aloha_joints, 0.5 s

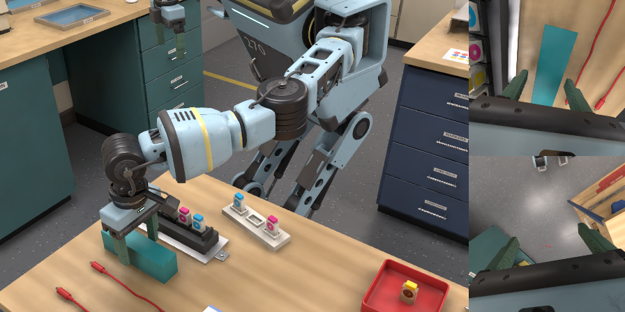R joints 131 37 -80 130 -70 97 -85, 344 -125 211, 0 0 -100, 0 100 0, 110. L joints 112 32 -88 45 87 -86 -55, 666 363 38, -1 0 -100, 93 37 -1, 68. Torso joints 392. Camera 875 1045 724, -44 -70 -57, -85 53 0
[1.953, 0.560, -1.538, 0.790, 1.526, -1.500, -0.959, 0.62, 2.287, 0.650, -1.393, 2.269, -1.227, 1.691, -1.486, 1.00, 0.392]

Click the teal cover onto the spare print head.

[1.935, 0.554, -1.535, 0.780, 1.519, -1.483, -0.964, 0.26, 2.287, 0.650, -1.393, 2.269, -1.227, 1.691, -1.486, 1.00, 0.392]
